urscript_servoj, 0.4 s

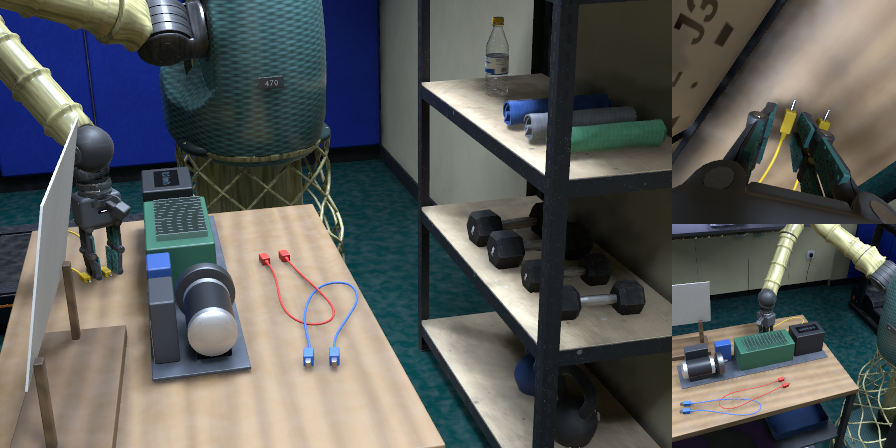R joints 138 58 12 119 -83 -50 24, 584 -438 818, 0 0 -100, 32 -95 0, 30. Torso joints 623. Base. Camera 2350 -499 1530, -90 27 -35, 30 95 -3
servoj([2.4091, 1.0058, 0.2109, 2.0803, -1.4507, -0.8649, 0.4116])
rq_move(188)
set_torso([0.623])
set_base([0.000, 0.000, 0.0000])

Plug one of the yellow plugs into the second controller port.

servoj([2.4167, 1.0053, 0.2007, 2.0844, -1.4519, -0.8727, 0.4031])
rq_move(187)
set_base([0.000, 0.000, 0.0001])
